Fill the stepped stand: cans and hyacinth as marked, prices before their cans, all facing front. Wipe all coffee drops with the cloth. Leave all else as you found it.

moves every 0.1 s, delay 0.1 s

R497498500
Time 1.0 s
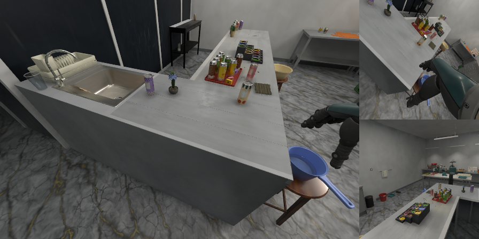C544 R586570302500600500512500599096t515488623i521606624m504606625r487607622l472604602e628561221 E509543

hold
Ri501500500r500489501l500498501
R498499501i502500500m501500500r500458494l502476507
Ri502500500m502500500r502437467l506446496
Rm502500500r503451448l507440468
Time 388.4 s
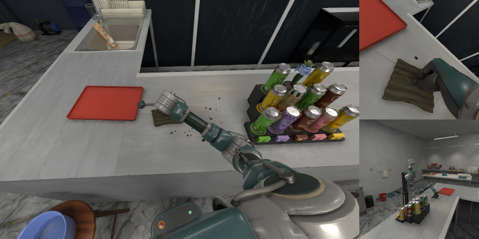C555 R481645365500600500493500600000t515548622i524546624m504543622r490543556l478542551e551619301 E480554

R482503545
R483503538
R484503531
R488503521
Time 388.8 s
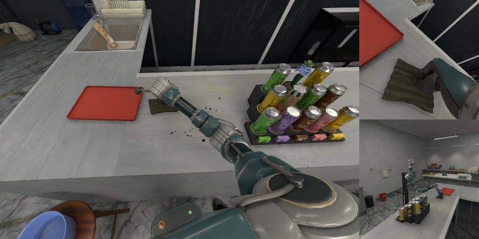C555 R475645381500600500493500600000t515548622i524546624m504543622r490543556l478542551e542614307 E480554

R491503510
R497503495
R503503482
R510503469
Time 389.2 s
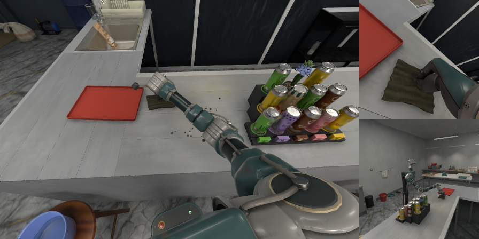C555 R472645385500600500493500600000t515548622i524546624m504543623r490543556l478542551e539613308 E480554

R515503461e527515484
R520503456e531515481
R522503453e533514479
R524503451e534513477
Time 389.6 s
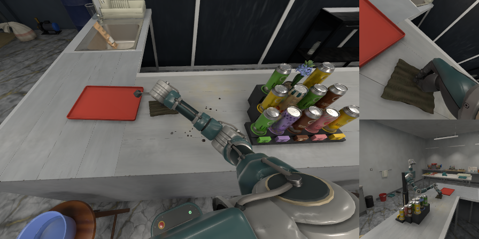C555 R479645370500600501493499600000t515548622i524546624m504543623r490543556l478542551e551619301 E480554

R526503451e535511475
R529503453e537508474
R532503455e539504474
R536503459e542500474
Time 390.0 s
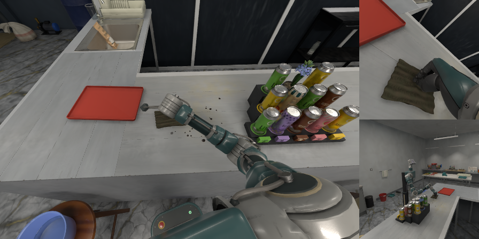C555 R488645354499600501493499600000t515548622i524546624m504543623r490543556l478542551e562622294 E480554

R539503462e545495473
R543503468
R546503472
R548502475
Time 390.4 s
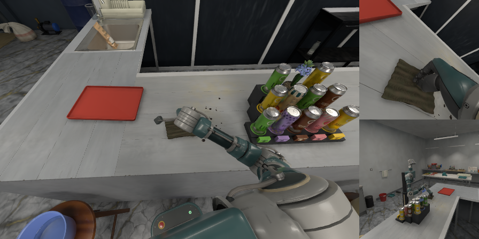C555 R504645341499600501493499600000t515548622i524546624m504543623r490543556l478542551e580620283 E480554

R548502477
R546503479
R545502482
R543502489e543448482
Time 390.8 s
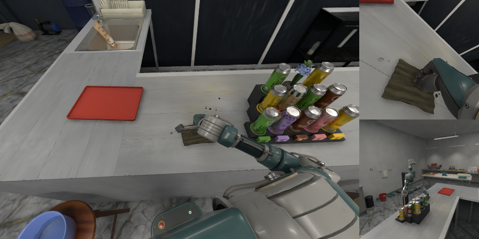C555 R525645332499600500493500600000t515548622i524546624m504543623r490543556l478542551e605604270 E480554

R541502497e537444489
R538502508
R535502517
R530502527
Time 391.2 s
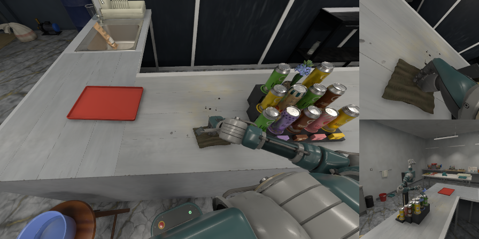C555 R541646333500600500493500600000t515548622i524546624m504543623r490543556l478542551e617584268 E480554

R524501533
R516501539
R508502544
R498502548
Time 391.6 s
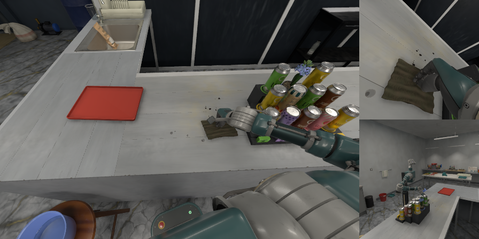C555 R550646347500600500493500600000t515548622i524546624m504543623r490543556l478542551e616582273 E480554

R491502547
R491502531
R495501512
R498501500
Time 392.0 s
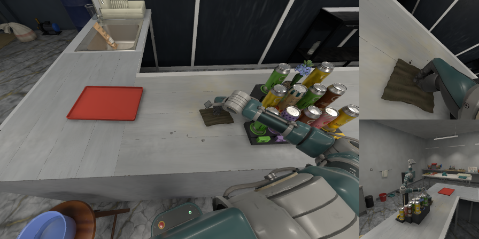C555 R548646361500600499493501600000t515548622i524546624m504543623r490543556l478542551e609591279 E480554

hold
R498502502
R493503519
R488503538
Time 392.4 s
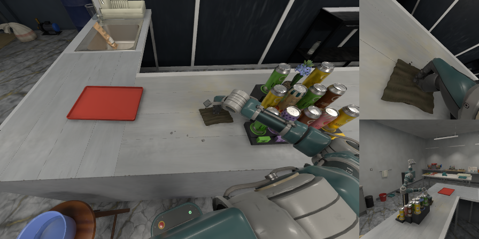C555 R547646363500600500493500600000t515549622i524546624m504543623r490543556l478542551e607594281 E480554

R489503550
R496503551
R509503547
R521503543
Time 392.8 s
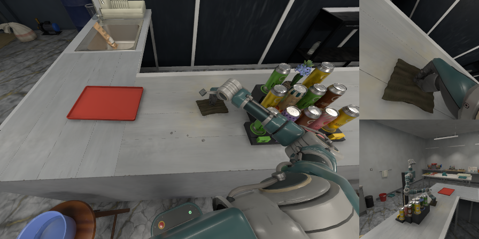C555 R544646380500600500493500600000t515548622i524546624m504543622r490543556l478542551e597600290 E480554

R529503537
R530503531
R525503521
R517503509
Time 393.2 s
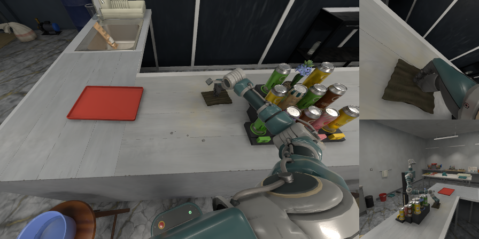C555 R555646398500600500493500600000t515549622i524546624m504543622r490543556l478542551e591599298 E480554

R501503492
R487503478
R472503465
R463503458
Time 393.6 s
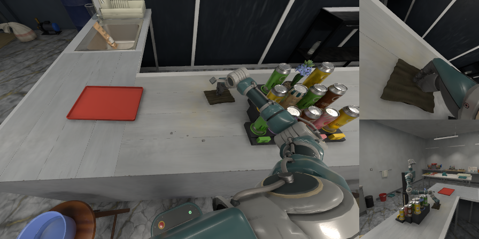C555 R554646394500600500493500600000t515549622i524546624m504543623r490543556l478542551e594599294 E480554

R459503456
R462503456
R472503455e510501485
R486503454
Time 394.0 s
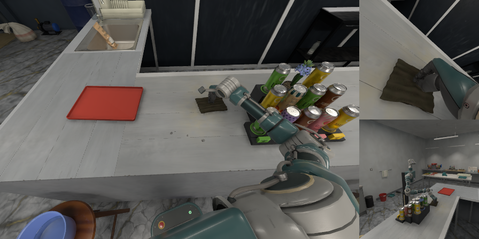C555 R542646380500600501493499600000t515549622i524546624m504543623r490543556l478542551e596601290 E480554

R502503455499500500500
R513503456
R519503457
R517503457
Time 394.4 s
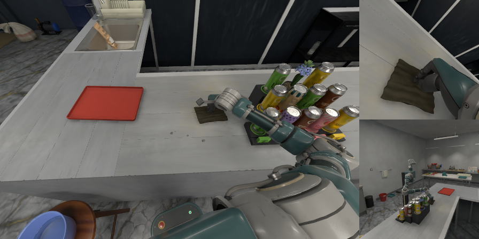C555 R542646361500600501494499600000t515549622i524546624m504543623r490543556l478542551e608593279 E480554

R508503457
R497503456
R484503457
R474503459e499510492
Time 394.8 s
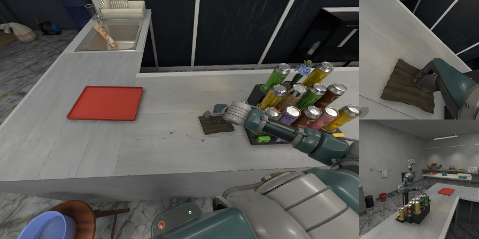C555 R545646344500600501494499600000t515549622i524546624m504543623r490543556l478542551e615585272 E480554

R468503462
R467503465
R466503472
R466504480
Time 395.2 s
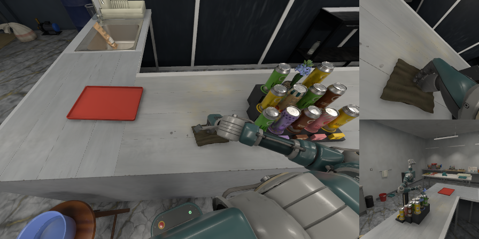C555 R534645330500600501494499600000t515549622i524546624m504543623r490543556l478542551e610596270 E480554

R465504493
R464504505
R461504514
R459504518
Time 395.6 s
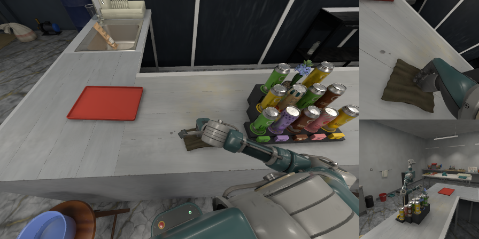C555 R522646329500600500494500600000t515549622i524546624m504543622r490543556l478542551e600608273 E480554

R456504516
R454504512
R450504504
R448504496e452518515
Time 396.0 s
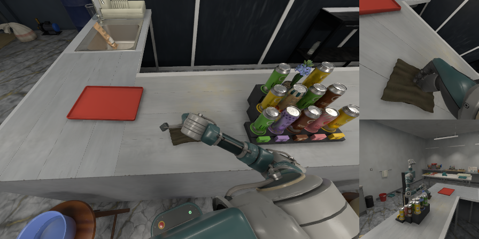C555 R503645335500600500494500600000t515549622i524546624m504543622r490543556l478542551e577622283 E480554

R447504488e452516511
R447504483e452514507
R447504477e452514502
R448504474e453511499
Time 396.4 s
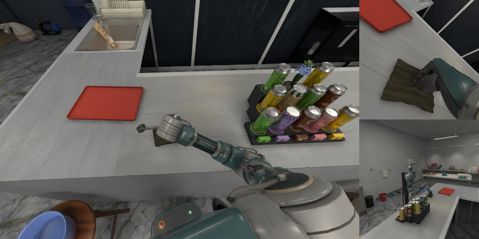C555 R483645331500600500494500600000t515549622i524546624m504543622r490543556l478542551e557628286 E480554

R450504472e454510497
R451504471e455507495
R454504471e458506493
R457504472e461503492
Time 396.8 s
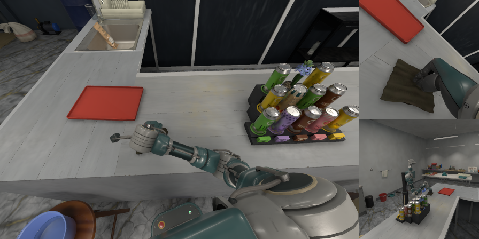C555 R466645322500600500494500600000t515549622i524546624m504543622r490543556l478542551e543630286 E480554

R463504475e467502492
R470504479e473501492
R482504486e484501495
hold
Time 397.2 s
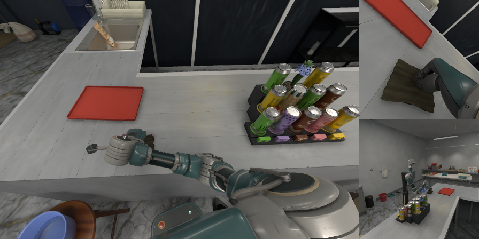C555 R450645312500600500494500600000t515549622i524546624m504543622r490543556l478542551e528631282 E480554

hold
hold
R498492505
R497481514
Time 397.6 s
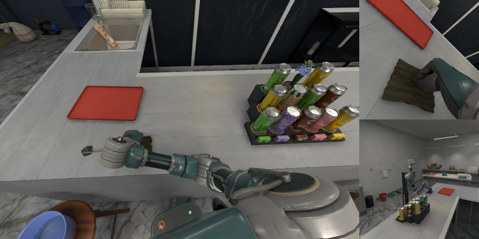C555 R450645311500600500494500600000t515549622i524546624m504543622r490543556l478542551e528631282 E480554

R493480531500498500500
R490486544500495500500
R488492553500494500500e495482527
R487495555500493500500e495480527
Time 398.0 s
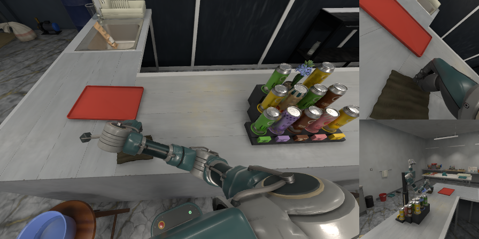C555 R447639323500600500490500600000t515549621i524546624m504543623r490543556l478542551e525627289 E480554

R487496556500493501500t501505498i498497498m501501499r500500501l501499501e494480526
R487496556501493501500e492479524
R487496556501494501500t502507497i497496498m501499499r500500502l501499502e490477524
R486496556501494500500t501504498i498496498m500499499r500501498l500501499
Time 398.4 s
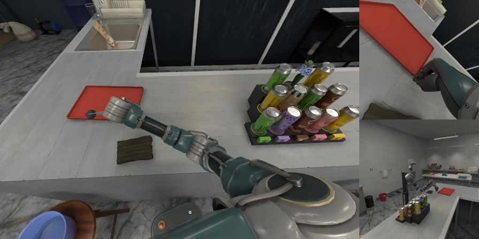C555 R441637348500600499480501598000t516550621i524548625m505546622r490543557l478541551e521616301 E480554

R486496557501493500500t499495501i500500501m500503502l500501498
R487496556501493501500t498493501r500500499l500500499
R488496552501494501500i500500501r500499503l501499502
R489497545501495501500t498494501i501500500m500504503r500498504l501499503
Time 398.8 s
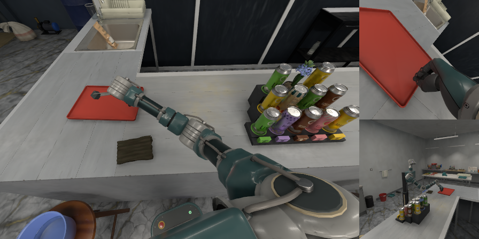C555 R436636371500600499471501596000t515548621i525550625m505545622r490543556l478542551e513605309 E480554

R491497535l501499503e484469515
R493498525t497494501i501501500m499505503r500499502e488472513
R497498513501500500500i501503501
Rr500500501l500500501
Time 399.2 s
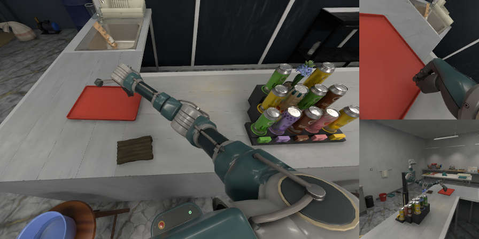C555 R432635384500600499468501595000t515547621i525548625m505545622r490541559l479541554e509596313 E480554

Rt497494501
Rm499506504
Rt497494501
hold
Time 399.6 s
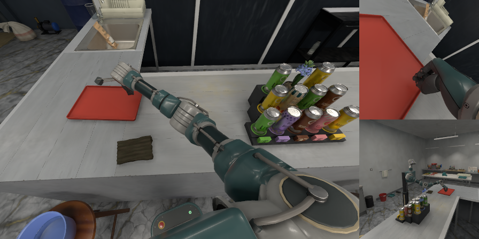C555 R432635385500600500468500595000t515546620i526551626m504545623r490541560l478540555e508594314 E480554

R499499499
R499499498m500501500
Rt500506498i498496499m500497498
Rt501515494i497492496m500493495r500500499l501500499
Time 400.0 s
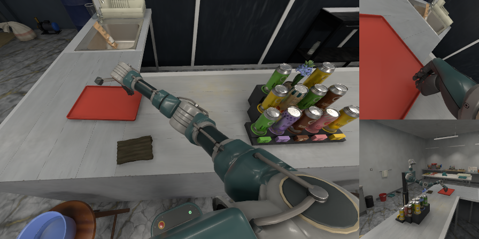C555 R432635385500600500468500595000t513542621i526551626m504550626r490541560l478541555e508594314 E480554

Rt502516493i497491496m500492495r500501498l500501498
Rt501506498i499497499m501496498r500501497
R500505499t499495502i500503501m502501501l500501498
R500515500t499494502i499503501r500501498e500497502
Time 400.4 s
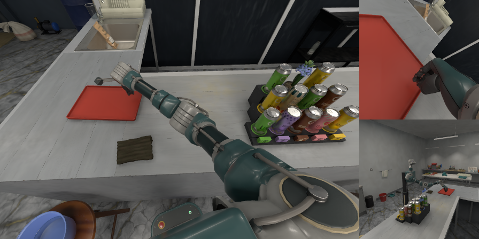C555 R432635385500600500468500595000t514548619i525547624m502548624r490542558l478541553e508594314 E480554

R500523500r500500501l501499500e500498501
R501524500r500499502l501499502e498499500
R506518499e505501501
R517509498r500499502e519505505
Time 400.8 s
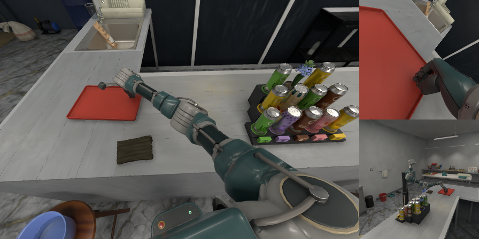C555 R432644386500600500468500595000t514546620i524550625m504549625r490542559l479541553e509595314 E480554

R531502499l500500501
R543502501
R550502503
R554501503
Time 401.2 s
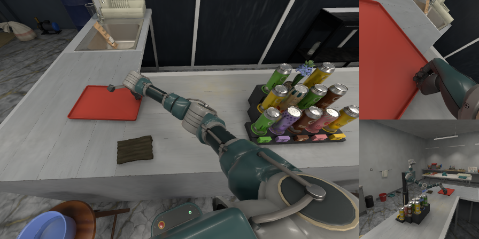C555 R445645387500600500468500595000t514545620i524550625m504549625r490541560l478541554e525600316 E480554

R556501503
R557501503
R556501504
R556501503
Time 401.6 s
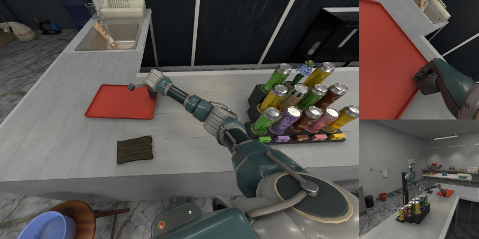C555 R466645389499600500468500595000t514545620i524550625m504549625r490541560l478541554e544603316 E480554

R556501503
R556501503
R556501504
R556501504
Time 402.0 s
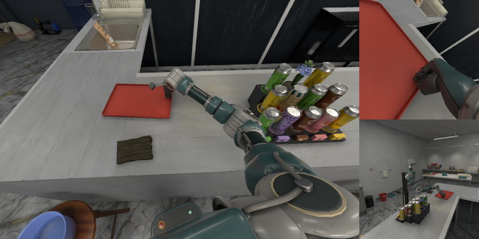C555 R488645391499600500468500595000t514545620i524550625m504549625r490541560l478541554e561603312 E480554

R555501503
R552501503
R545500503
R536500502t499496501
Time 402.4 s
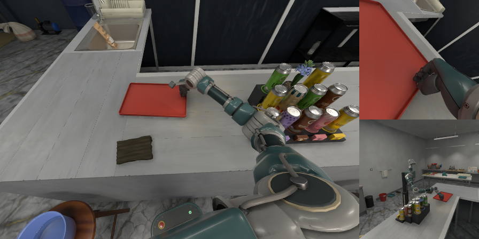C555 R509645394499600500468500595000t514545620i524550625m504549625r490541560l478541554e575601308 E480554

R523500500
R511500499
hold
hold
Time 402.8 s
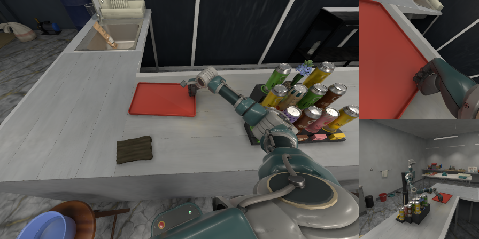C555 R517645394500600500468500595000t514544620i524550625m504549625r490541560l478541554e578600307 E480554

hold
R498490498
R497479496
R499465493501500500500
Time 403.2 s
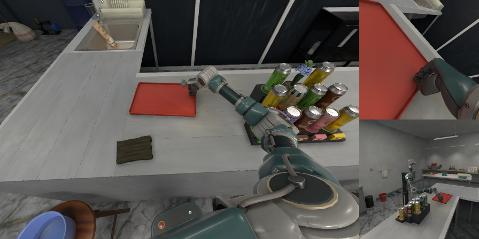C555 R517642394500600500468500595000t514544620i524550625m504549625r490541560l478541554e579599307 E480554

R502460488m500501500e513484501
R505456484t498489503i502508502m501509502r500500501l500500501
R506455482t498474504i502523503m500523503r500500502l501498503
R506459483t499468503i501532501m501532501l500499504
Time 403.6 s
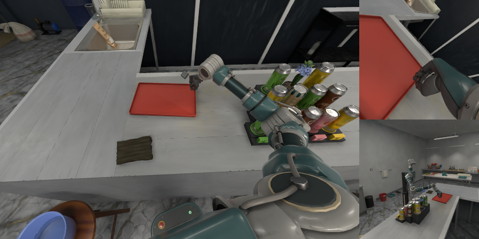C555 R519625389500600501468499595012t512532623i526559628m504560627r490541561l478540556e585593307 E480554

R505465485t501475500i500521499m501524498r500500502l500500503
R504473488i498513498m501514498r500500502l500500502
R503480491t501495500r500500502
R502489495t501499501r500500502
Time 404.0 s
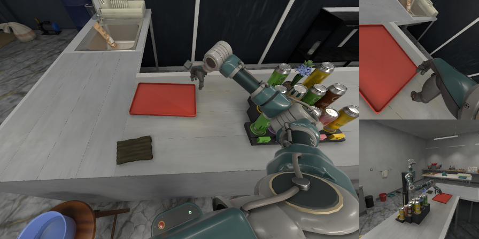C555 R521614384500600500468500595061t513508623i525583626m505585626r490541564l478539559e588588307 E480554

R500496497
Rt501501500i500501499r500499501
Rt501501500i499500499m501499499r500499501
hold
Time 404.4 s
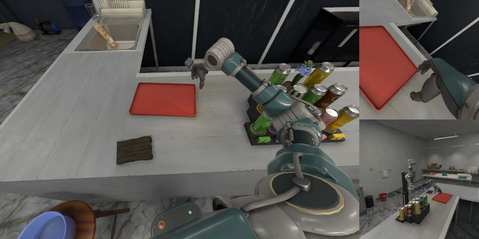C555 R521613384500600500468500595061t514508624i524584626m505585626r490540565l478539559e589588307 E480554

hold
hold
hold
hold
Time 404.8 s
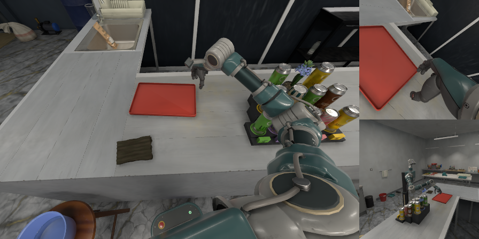C555 R521613384500600500468500595060t515509624i523584625m506584625r490540566l478539559e589588307 E480554

hold
hold
hold
hold
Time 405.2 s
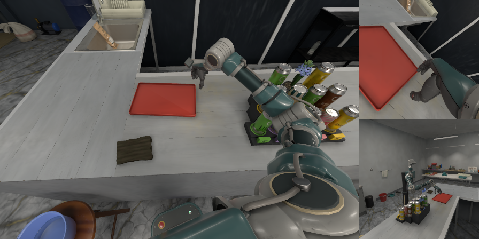C555 R521613384500600500468500595060t515509624i523584625m506584625r490540566l478539559e589588307 E480554

done
